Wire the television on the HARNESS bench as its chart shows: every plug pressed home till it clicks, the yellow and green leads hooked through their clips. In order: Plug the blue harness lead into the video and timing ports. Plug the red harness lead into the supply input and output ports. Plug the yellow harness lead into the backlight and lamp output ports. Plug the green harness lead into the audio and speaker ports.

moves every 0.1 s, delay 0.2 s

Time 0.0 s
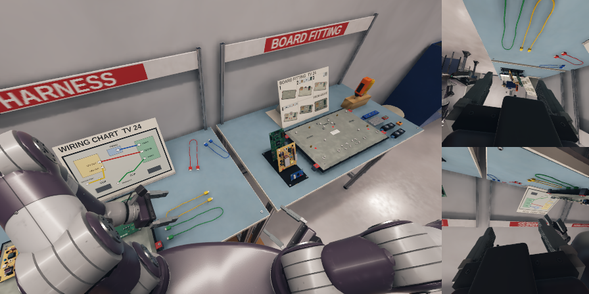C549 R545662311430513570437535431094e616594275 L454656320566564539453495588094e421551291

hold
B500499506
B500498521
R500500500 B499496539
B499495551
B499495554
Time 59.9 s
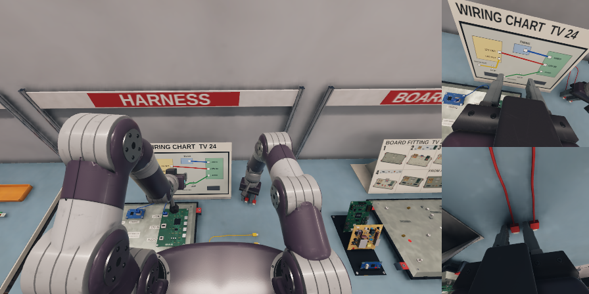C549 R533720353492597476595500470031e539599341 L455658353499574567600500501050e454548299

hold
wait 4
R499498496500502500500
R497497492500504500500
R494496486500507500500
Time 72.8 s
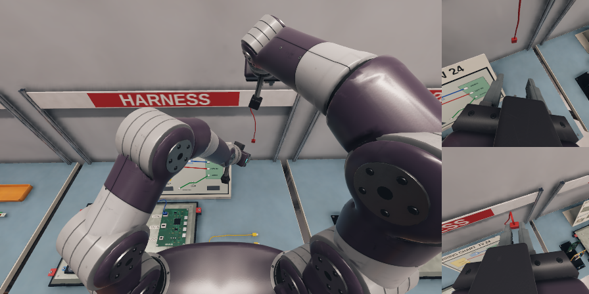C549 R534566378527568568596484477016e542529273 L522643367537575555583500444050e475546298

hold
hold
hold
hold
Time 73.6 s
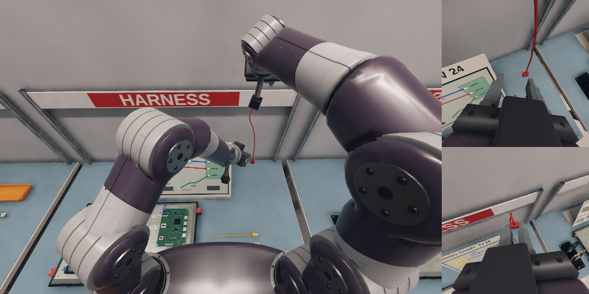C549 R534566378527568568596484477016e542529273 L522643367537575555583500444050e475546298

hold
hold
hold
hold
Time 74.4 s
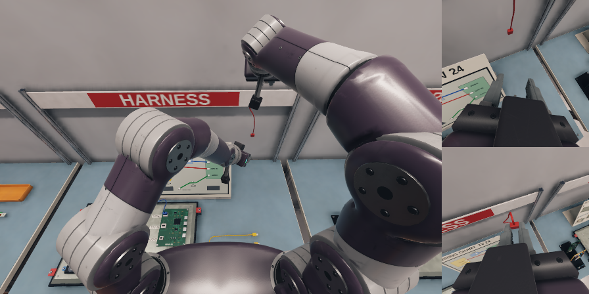C549 R534566378527568568596484477016e542529273 L522643367537575555583500444050e475546298

hold
hold
hold
hold
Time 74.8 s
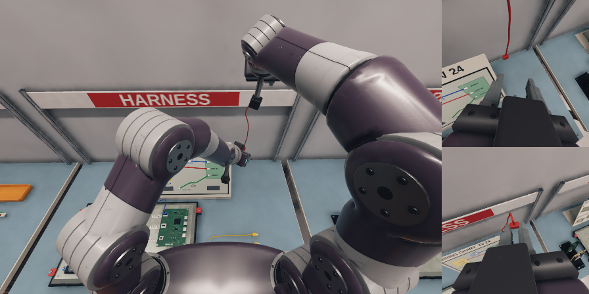C549 R534566378527568568596484477016e542529273 L522643367537575555583500444050e475546298

hold
hold
hold
hold
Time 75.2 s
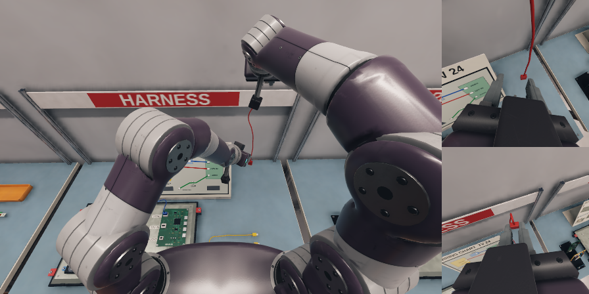C549 R534566378527568568596484477016e542529273 L522643367537575555583500444050e475546298

hold
hold
hold
hold
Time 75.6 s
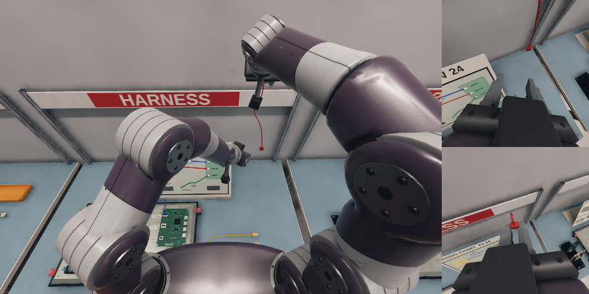C549 R534566378527568568596484477016e542529273 L522643367537575555583500444050e475546298

hold
hold
hold
hold
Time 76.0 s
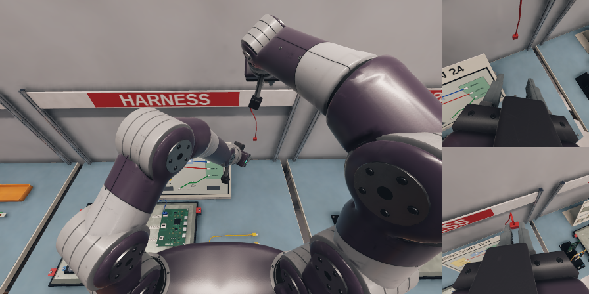C549 R534566378527568568596484477016e542529273 L522643367537575555583500444050e475546298

hold
hold
hold
hold
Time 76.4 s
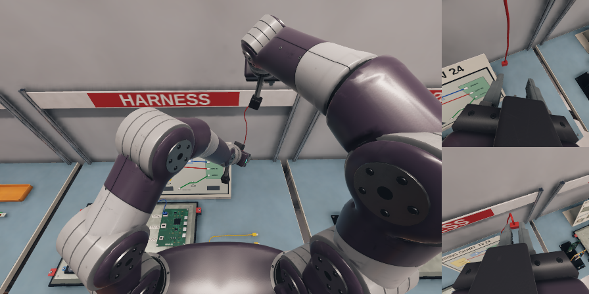C549 R534566378527568568596484477016e542529273 L522643367537575555583500444050e475546298

hold
hold
hold
hold
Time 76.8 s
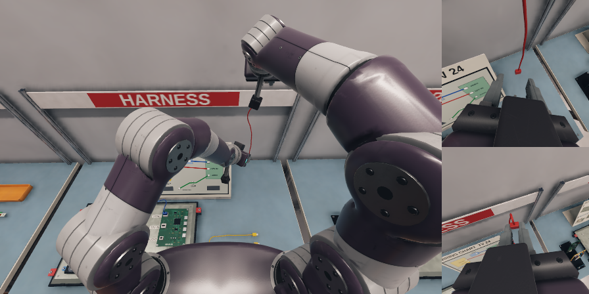C549 R534566378527568568596484477016e542529273 L522643367537575555583500444050e475546298

hold
hold
hold
hold
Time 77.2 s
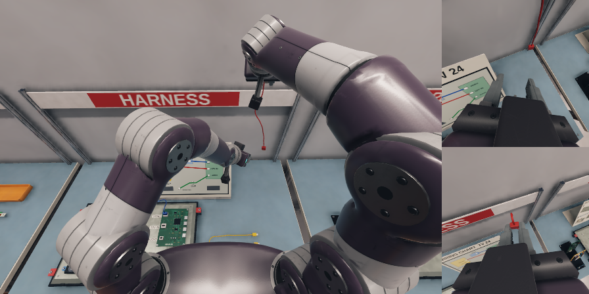C549 R534566378527568568596484477016e542529273 L522643367537575555583500444050e475546298

hold
hold
hold
hold
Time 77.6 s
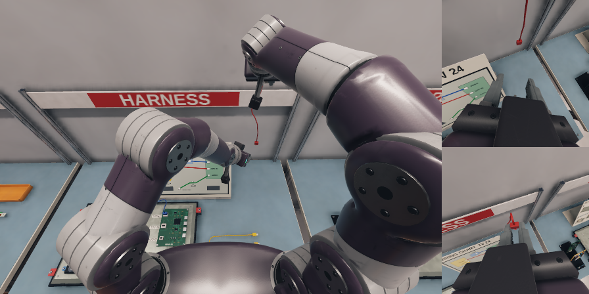C549 R534566378527568568596484477016e542529273 L522643367537575555583500444050e475546298

hold
hold
hold
hold
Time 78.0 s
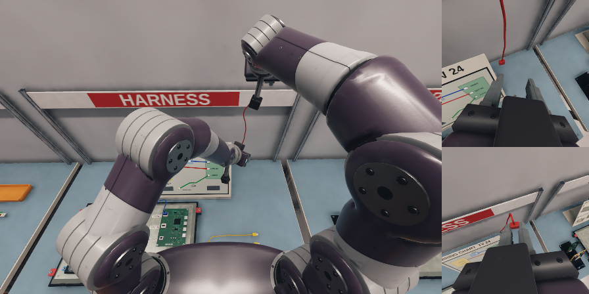C549 R534566378527568568596484477016e542529273 L522643367537575555583500444050e475546298

hold
hold
hold
hold
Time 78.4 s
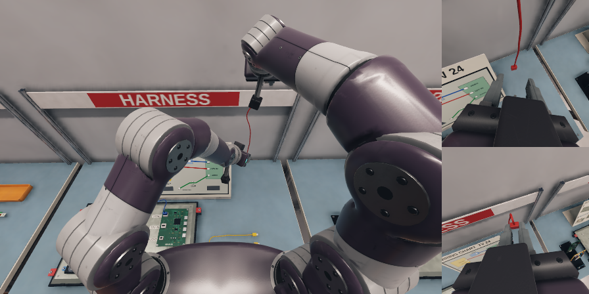C549 R534566378527568568596484477016e542529273 L522643367537575555583500444050e475546298

hold
hold
hold
hold
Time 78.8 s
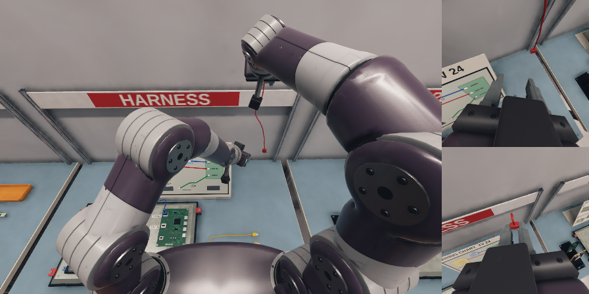C549 R534566378527568568596484477016e542529273 L522643367537575555583500444050e475546298

hold
hold
hold
hold
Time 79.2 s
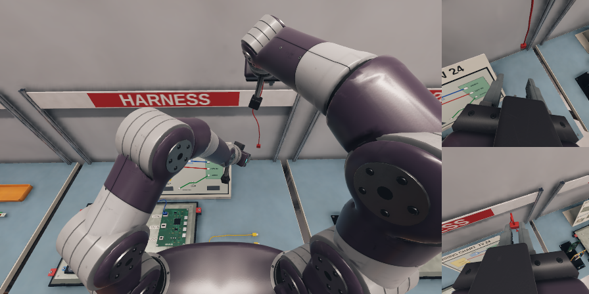C549 R534566378527568568596484477016e542529273 L522643367537575555583500444050e475546298

hold
hold
hold
hold
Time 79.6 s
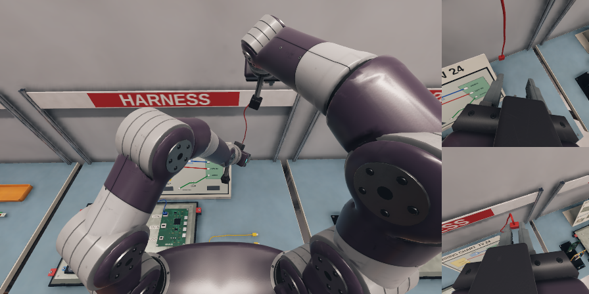C549 R534566378527568568596484477016e542529273 L522643367537575555583500444050e475546298

hold
hold
hold
hold
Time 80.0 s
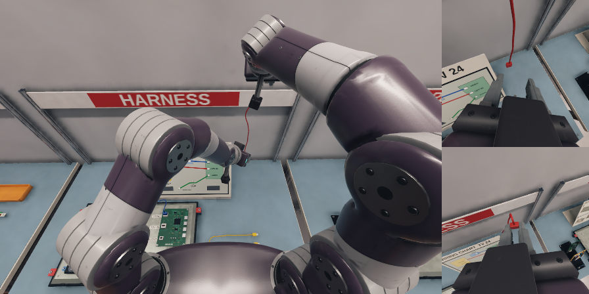C549 R534566378527568568596484477016e542529273 L522643367537575555583500444050e475546298

hold
hold
hold
hold
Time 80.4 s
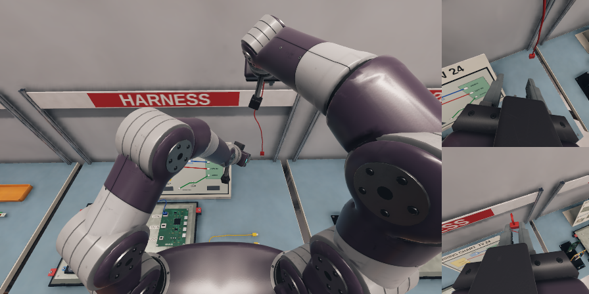C549 R534566378527568568596484477016e542529273 L522643367537575555583500444050e475546298

hold
hold
hold
hold
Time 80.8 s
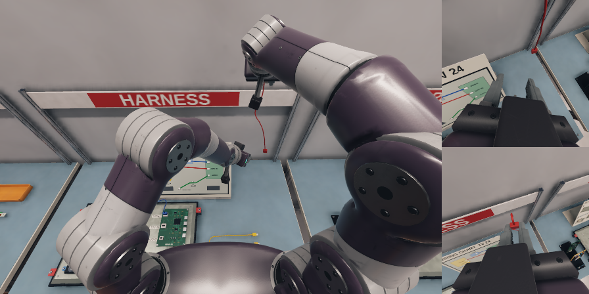C549 R534566378527568568596484477016e542529273 L522643367537575555583500444050e475546298

hold
hold
hold
hold
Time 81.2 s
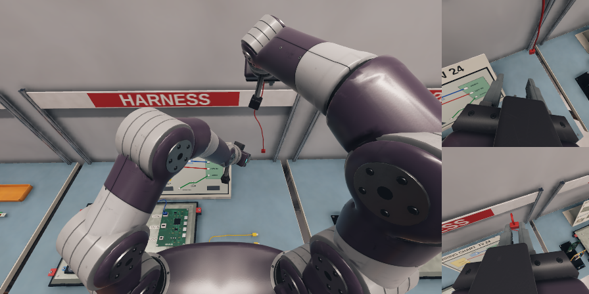C549 R534566378527568568596484477016e542529273 L522643367537575555583500444050e475546298

hold
hold
hold
hold
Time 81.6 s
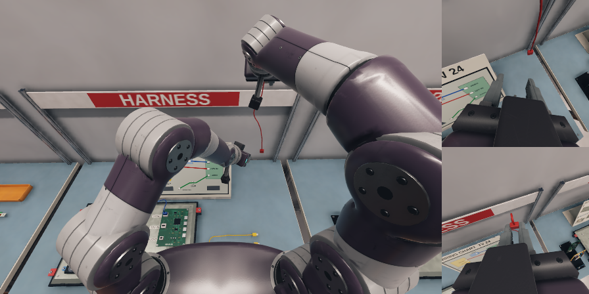C549 R534566378527568568596484477016e542529273 L522643367537575555583500444050e475546298

hold
hold
hold
hold
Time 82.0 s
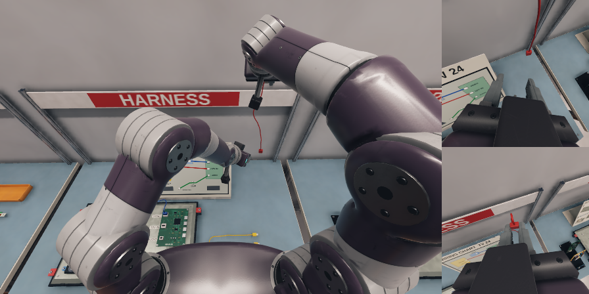C549 R534566378527568568596484477016e542529273 L522643367537575555583500444050e475546298

hold
hold
hold
hold
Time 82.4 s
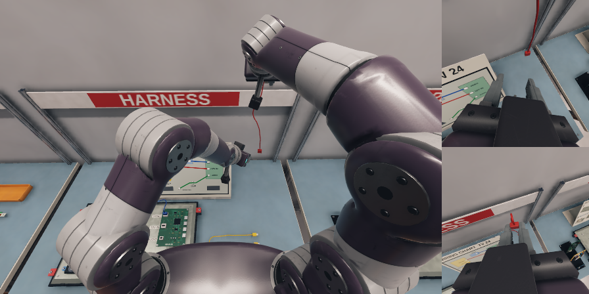C549 R534566378527568568596484477016e542529273 L522643367537575555583500444050e475546298

hold
hold
hold
hold
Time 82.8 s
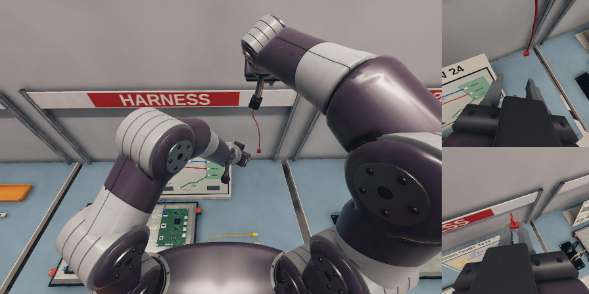C549 R534566378527568568596484477016e542529273 L522643367537575555583500444050e475546298

hold
L502499499
L504498500501498499500
L510497501502496498500
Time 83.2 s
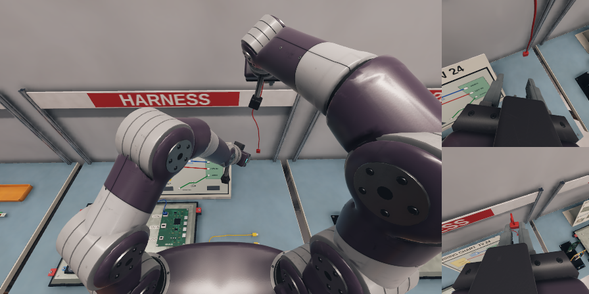C549 R534566378527568568596484477016e542529273 L522643368537575555583500444050e475546298

L515497502503495497503
L521496504503492497500
L525495506502489497500
L526497506501488497500
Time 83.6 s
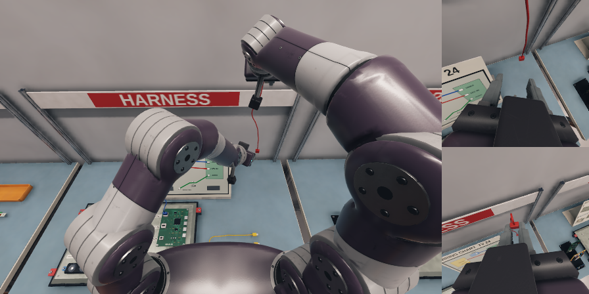C549 R534566378527568568596484477016e542529273 L527642369536572560586499449053e478547299

R500499499 L525499506499488497503
L521503507497489498500
L517507507495490499500
L511510507494492499500
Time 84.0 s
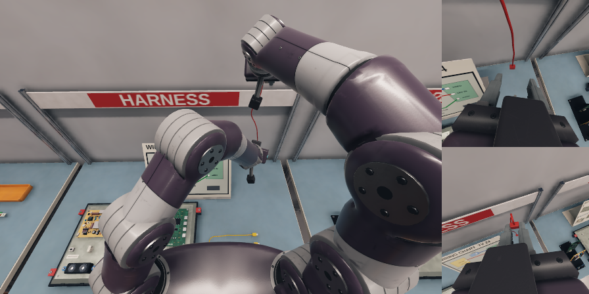C549 R534566378527568568596484477016e542529273 L537641372527571565594496465056e487549300

L506511507494494499500
L503511508496497500500
L502510507497499500500
L501507505
